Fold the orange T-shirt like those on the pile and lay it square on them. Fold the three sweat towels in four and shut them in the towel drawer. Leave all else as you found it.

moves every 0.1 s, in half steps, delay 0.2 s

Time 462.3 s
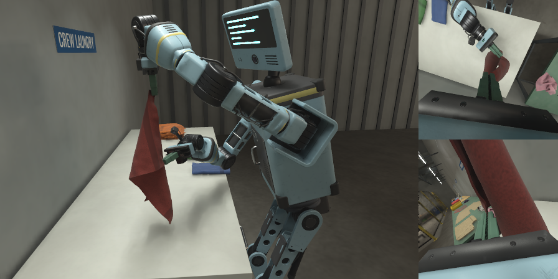C518 R456600490455508411415526545003e517634595 L453537496502598517510517402003e504524448

hold
hold
hold
hold
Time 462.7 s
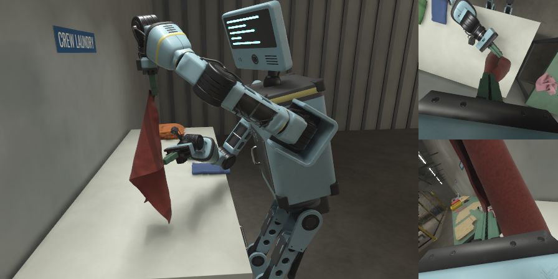C518 R456600490455508411415526545003e517634595 L453537496502598517510517402003e504524448

hold
hold
hold
hold
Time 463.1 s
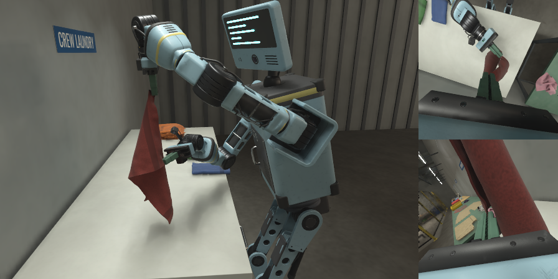C518 R456600490455508411415526545003e517634595 L453537496502598517510517402003e504524448

hold
hold
hold
hold
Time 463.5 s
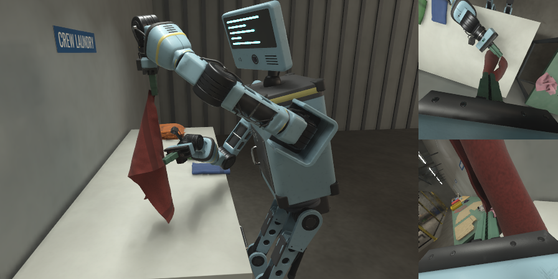C518 R456600490455508411415526545003e517634595 L453537496502598517510517402003e504524448

hold
hold
hold
hold
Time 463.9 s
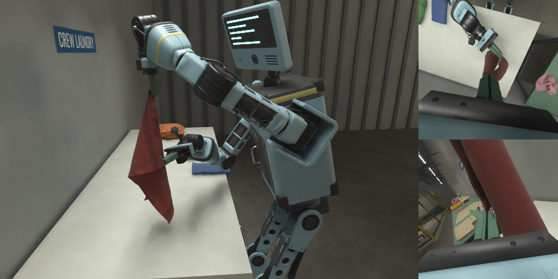C518 R456600490455508411415526545003e517634595 L453537496502598517510517402003e504524448

hold
hold
hold
hold
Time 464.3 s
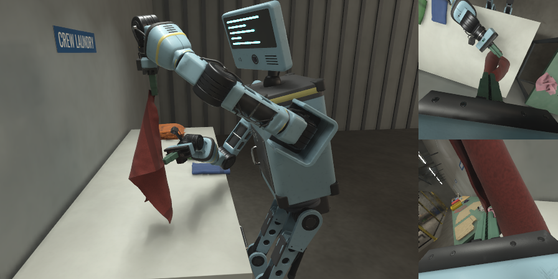C518 R456600490455508411415526545003e517634595 L453537496502598517510517402003e504524448

hold
hold
R506500502502500501500 L500500500503496499500
R508502507 L500500500506490496500
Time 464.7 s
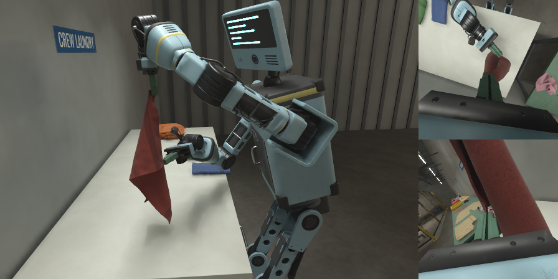C518 R456600490455508411415526545003e517634595 L453537496502598517510517402003e504524448

R513502511502498501500 L500502500510486495500e501500490
R514500515504498501500 L498502499513482494500
R513500519504498501500 L498500499513482492500
R512498521504498501500 L497502501513482492500
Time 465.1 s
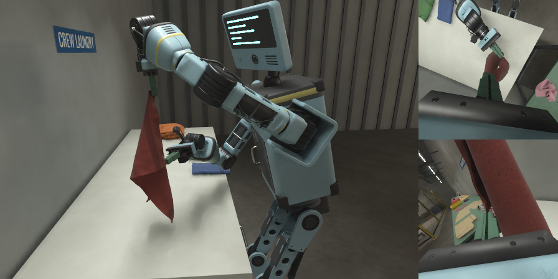C518 R459600492456510411414524545003e517635597 L453537496503597524520523405003e505525446

R509498522504498499500 L497504501515480493500
R507498523504498499500 L498502499515480493500
R507498523504498501500 L498502499513482492500
R504498527504500501500 L497504501513482492500
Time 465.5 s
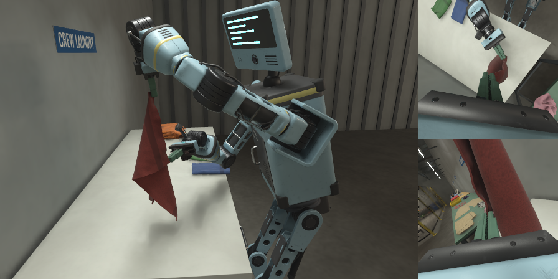C518 R461600497457513411413522545003e517635602 L452537496505593535535531412003e505528443

R500498530506498502500 L497504501513482492500
R499500529509496503500 L497502501513480492500
R495498532512496502500 L496504501513480492500e510506478
R494498536512496502500 L496506501513482494500
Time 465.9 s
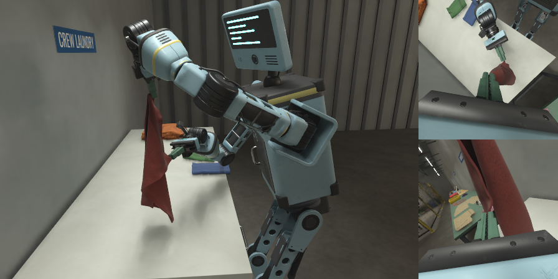C518 R461599504458516411412519544002e515633608 L452538496505589545550537421003e505531439

R493496540511496504500 L498504499515482494500
R492496544512496502500 L497506501515482493500
R489494545514496503500 L496504499513480492500
R489494545513494505500 L496506501513480492500
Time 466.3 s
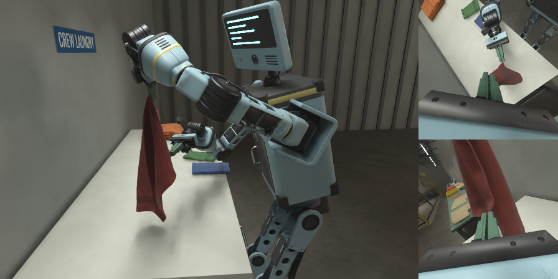C518 R459598513460524411411513543002e511628618 L451540496503584555562542434003e507533433

R488492547513494505500 L496506501513482492500
R488490547514496503500 L496506501513482492500
R487490544516496503500 L496504501513482494500
R486488546518494504500 L494506500513484494500
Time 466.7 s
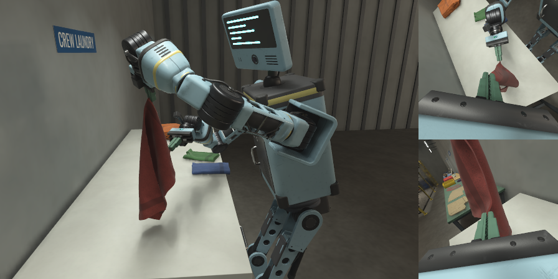C518 R457596523463532413409506541002e508621627 L450541496499578563573543448003e508537429

R486484548520492505500 L496506501511486493500
R484480547521492505500 L495508502511486493500
R483476545521494505500 L495508502510486495500
R483474545521494505500e482458517 L496506501510486495500
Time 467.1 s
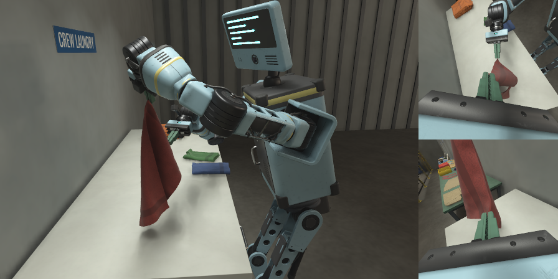C518 R454592534466543416407498536002e504612636 L449542497495572569581543461003e510540425

R483470545521494505500 L494506498510486495500
R482468540520494505500 L496508501508486494500
R482468540520494505500 L496508501508486494500
R481466538521494505500 L494506500510486495500
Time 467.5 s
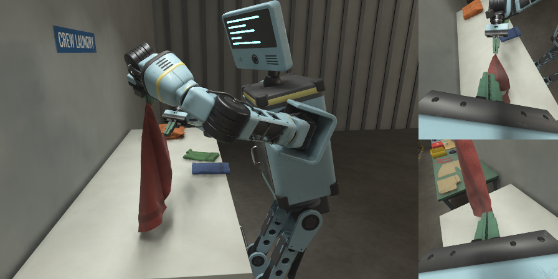C518 R450586543468554422406489531002e500602639 L448544497490567573586542473003e511543421

R483464532523492506500 L494508500510486495500
R482464528523492506500 L494508500510488495500e511504487
R487472519518494504500 L496506501508492496500e507500492
hold
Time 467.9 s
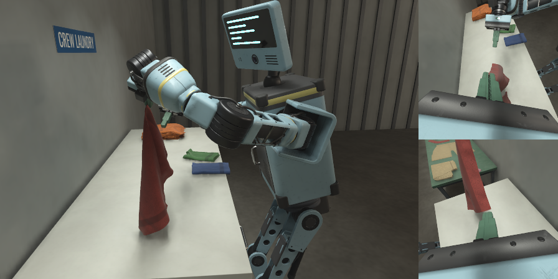C518 R446578551470565430405481523000e495590640 L446546497485562577590540485003e513545418

hold
hold
R500500500 L500500500
hold
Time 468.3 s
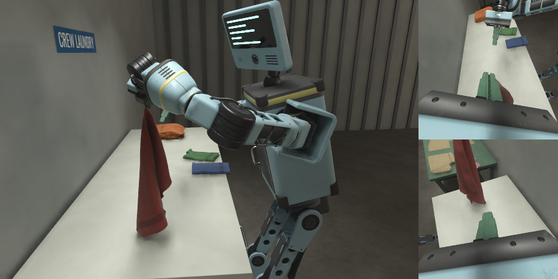C518 R446576552471567432404480521000e494588639 L446546497485561577591540486003e514545418

hold
hold
hold
hold
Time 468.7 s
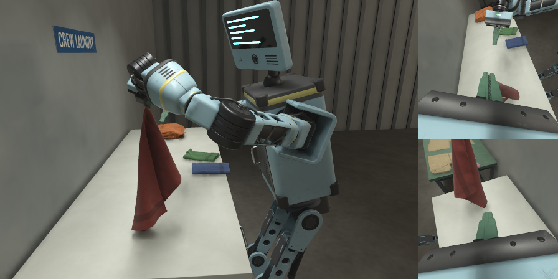C518 R446576552471567432404480521000e494588639 L446546497485561577591540486003e514545418

hold
hold
hold
hold
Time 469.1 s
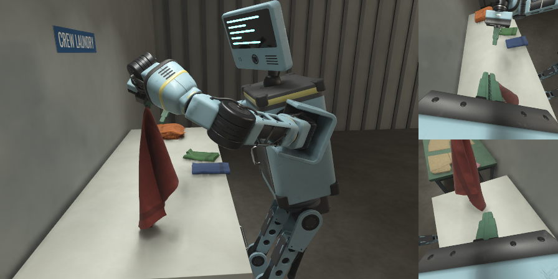C518 R446576552471567432404480521000e494588639 L446546497485561577591540486003e514545418

hold
hold
hold
hold
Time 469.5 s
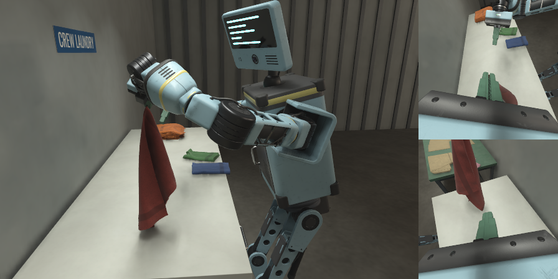C518 R446576552471567432404480521000e494588639 L446546497485561577591540486003e514545418

hold
hold
hold
hold
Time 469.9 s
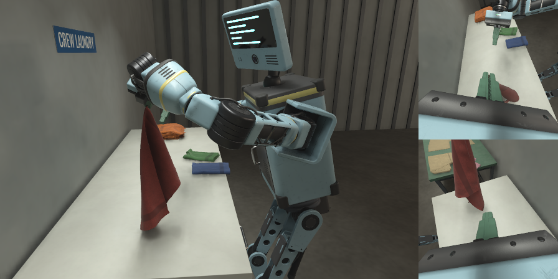C518 R446576552471567432404480521000e494588639 L446546497485561577591540486003e514545418

hold
hold
hold
hold
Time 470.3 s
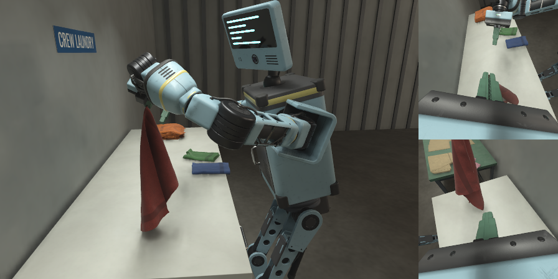C518 R446576552471567432404480521000e494588639 L446546497485561577591540486003e514545418

hold
hold
hold
hold
